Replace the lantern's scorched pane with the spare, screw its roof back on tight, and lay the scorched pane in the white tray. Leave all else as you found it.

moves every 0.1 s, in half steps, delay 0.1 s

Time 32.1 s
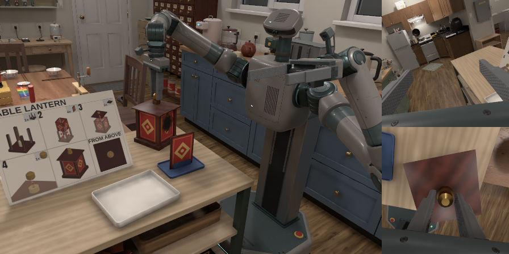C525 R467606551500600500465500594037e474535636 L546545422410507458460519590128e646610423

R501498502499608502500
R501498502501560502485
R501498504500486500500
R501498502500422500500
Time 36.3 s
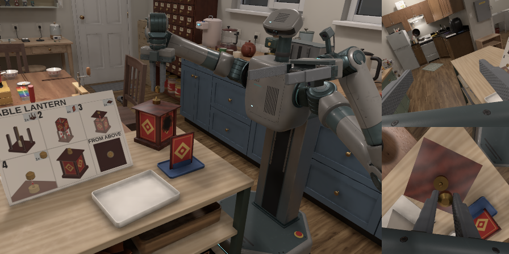C525 R472596540500600501593500463027e465553623 L546545422410507458460519589128e646610423

R565476373499548502500e540434380
R567476370499550502500e545446375
R567482370498550501500e546460372
R565490371498550501500e550472371
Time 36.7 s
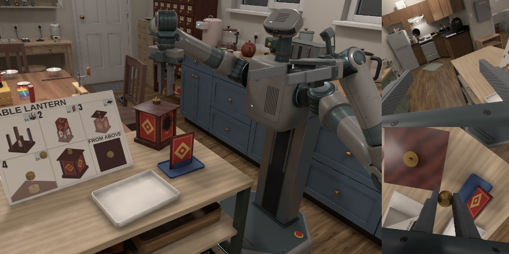C525 R481593522500600501582501442027e471543604 L546545422410507458460519590128e646610423

R564502375498550501500e550482377
R561514380498550501500e552492383
R558530390498552501500
R553546395498552501500
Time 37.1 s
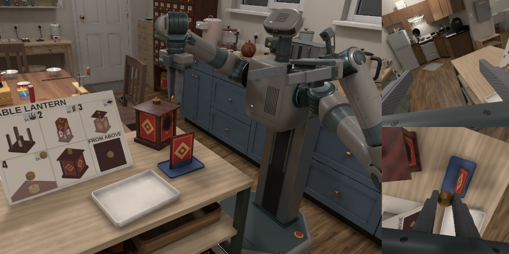C525 R491594503500600501563501422027e479541586 L546545422410507458460519589128e645610423

R549564403498552501500
R547580410498552501500
R543596417498550501500
R541608424498550501500
